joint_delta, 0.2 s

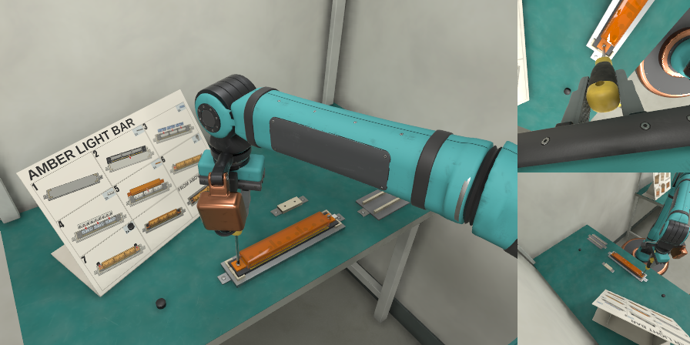R joints -13 -15 110 0 84 -120, 498 99 194, 1 0 -100, -74 -68 0, 31. Camera 26 399 732, 62 -47 -63, -61 -79 -1

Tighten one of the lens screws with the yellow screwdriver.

R500500501499500500490
